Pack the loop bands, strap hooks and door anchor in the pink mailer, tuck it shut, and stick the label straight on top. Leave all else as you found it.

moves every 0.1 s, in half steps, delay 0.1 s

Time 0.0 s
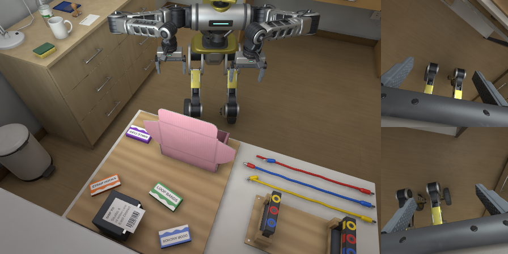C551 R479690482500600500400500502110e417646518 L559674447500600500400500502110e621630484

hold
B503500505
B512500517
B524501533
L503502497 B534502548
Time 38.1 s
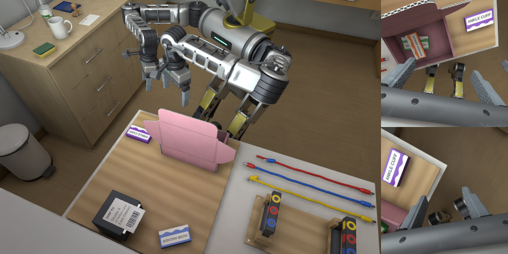C551 R453680450482598494468500595064e435636519 L488648400495600499440498580102e553607367

L487434401491514524491
L484464385489516525500e547508483
L486492378488514523491
L493518376490514520500
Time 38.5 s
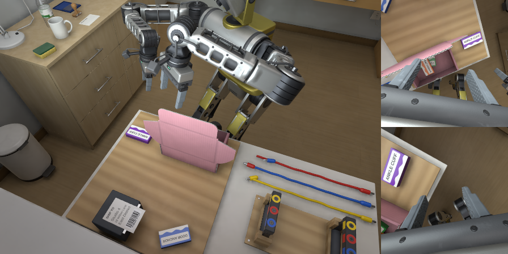C551 R453680450482598494468500595064e435636519 L485634380478597494449494586084e562607364

L501538380490514516497
L508552384490512514500
L513560391492512513500
L519568395493510511500e546542487
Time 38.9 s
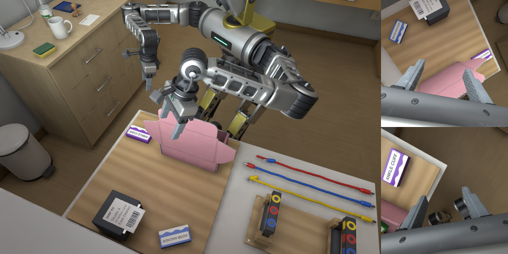C551 R453680450482598494468500595064e435636519 L485641355466593490458494591072e572616359

L520574401493510511500e543540490
L522580407492508509500e535538493
L522586411494508508500
L518590414494508508500
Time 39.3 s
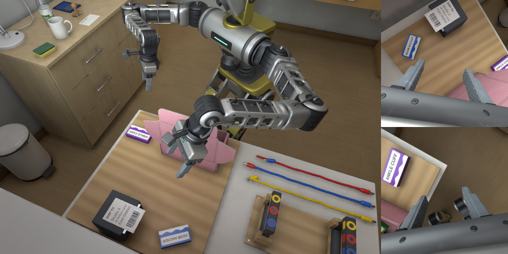C551 R453680450482598494468500595064e435636519 L490657333458590489466496594072e580625357

L518594419494508508500
L515598424494508506500
L511602429496508506500
L502604436496508508500
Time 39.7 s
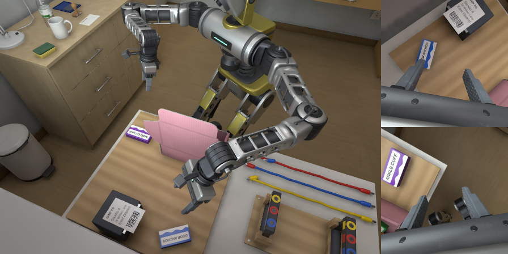C551 R453680450482598494468500595064e435636519 L493677315452587488472497596072e583634356

L497600444494508508500
L494582462496506506500e469530502
L493556477497504503500e471520501
L494526489
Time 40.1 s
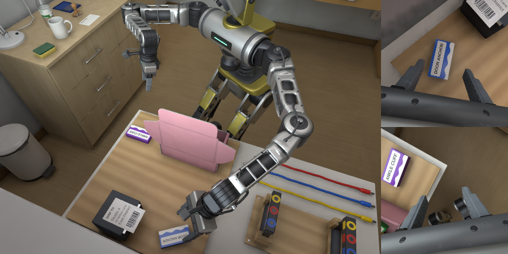C551 R453680450482598494468500595064e435636519 L494698304448584489477499597072e577643356

hold
hold
hold
hold
